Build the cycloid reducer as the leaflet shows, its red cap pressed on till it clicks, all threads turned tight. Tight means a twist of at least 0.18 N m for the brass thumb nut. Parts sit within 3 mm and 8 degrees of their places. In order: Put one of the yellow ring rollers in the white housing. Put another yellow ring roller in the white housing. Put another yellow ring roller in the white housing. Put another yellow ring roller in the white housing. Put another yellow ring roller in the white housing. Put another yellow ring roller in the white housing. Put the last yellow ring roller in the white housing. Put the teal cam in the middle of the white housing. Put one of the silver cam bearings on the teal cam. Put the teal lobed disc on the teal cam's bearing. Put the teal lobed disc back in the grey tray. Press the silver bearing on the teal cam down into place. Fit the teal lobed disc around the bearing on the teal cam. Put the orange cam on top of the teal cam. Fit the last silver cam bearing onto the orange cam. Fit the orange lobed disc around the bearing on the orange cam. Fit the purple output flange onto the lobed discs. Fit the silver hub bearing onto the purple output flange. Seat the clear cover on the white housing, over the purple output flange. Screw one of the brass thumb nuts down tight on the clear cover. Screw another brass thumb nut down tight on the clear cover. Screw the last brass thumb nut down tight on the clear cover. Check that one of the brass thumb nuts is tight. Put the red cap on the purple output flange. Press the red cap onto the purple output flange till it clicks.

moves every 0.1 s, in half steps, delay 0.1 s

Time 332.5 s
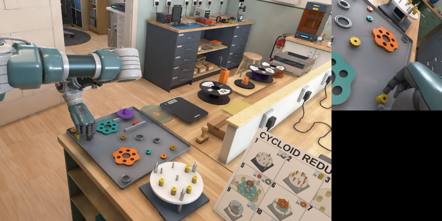C530 R437658452499600499572500430009t515529624i515564626m507543574r490540566l479539560e475570430

Rt500503501i501494500
Rt500504500i501494500
Ri500496499
Rt501509497i501491497m500500498r500500498l500501499
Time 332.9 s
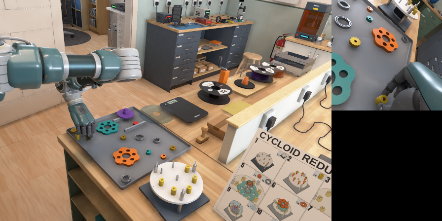C530 R437658452499600499572500430005t515531625i516559626m507543574r490540566l479539560e475570430

Rt501514495i502486494m500500497r500500497l501500497
Rt502515495i503485494m500500497l501501497
R501488498t502516495i503485494m500500497r500500497
R506466493m500500497r500500497l501500498
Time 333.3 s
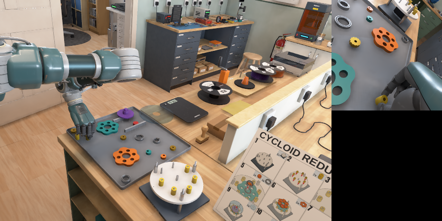C530 R437658452499600499572500430003t514532624i516557625m507543571r490540563l479539557e475570430

R522450481500504500500t503516495m500500497l500500498
R544446463500508500500m500500497r500500497l500500498
R565450450500510500500
R576456441500510500500m500500497r500501497l500501498
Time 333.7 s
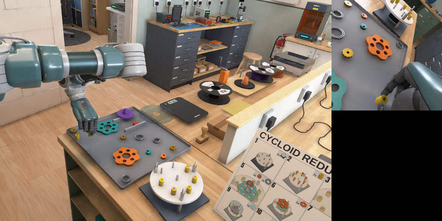C530 R442649449499600500570500428003t514532624i517557625m507543568r490540560l479540555e481564424

R578462439500510500500
R580464440498512499500t504515496i501486495m500500497l500501498
R580464440498512499500m500501498r499501498l500501498
R578464439499510498500
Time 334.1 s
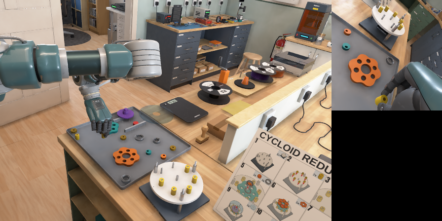C530 R459641436499600500564501423003t514532624i517557625m507543565r490541558l479541553e491555404

R578464439501510498500
R578464439500512500500m500501499r500502499
R580462440500512500500e501470390
R580462440499510498500
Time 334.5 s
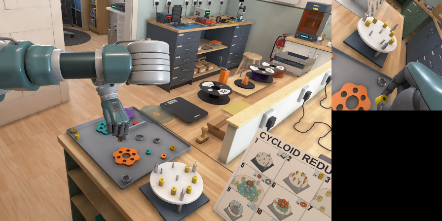C530 R476634424499600500558501418003t515533624i516557626m507545563r490542556l478542551e495549381

R578464439499510498500
R578464439499512498500
R580466440501512498500
R580466440501510498500
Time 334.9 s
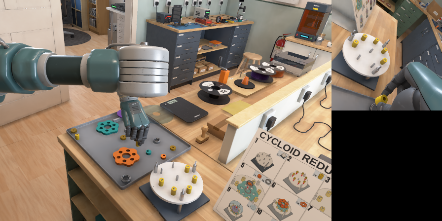C530 R493626411499600500551501414004t515533624i516557626m507545563r490543556l478542551e493546360

R575486445499510498500
R564520452499508498500e488510461
R545548467499506498500e498518487
R522556483e503528497
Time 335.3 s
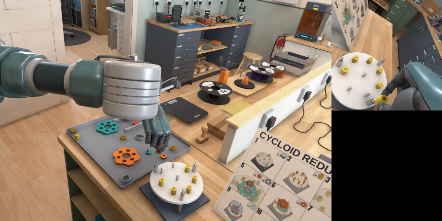C530 R509624400500600500545500411004t515533624i516557626m507545563r490543556l478542551e489548346

R504544495e504528501
R496522499
hold
hold
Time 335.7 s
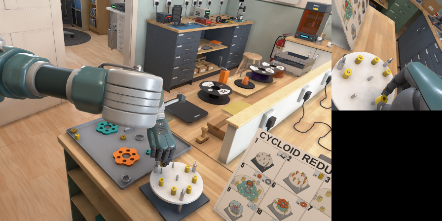C530 R513633398500600500544500410004t515533624i516557626m507545563r490543556l478542551e490552346

R498498499
hold
hold
hold
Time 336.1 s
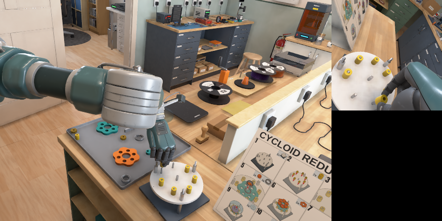C530 R513633397501600500544500410004t515533624i516557626m507545563r490543556l478542551e490552346

hold
R496502499498500501500
R496506499496500501500
R496508499496500501500
R496508499
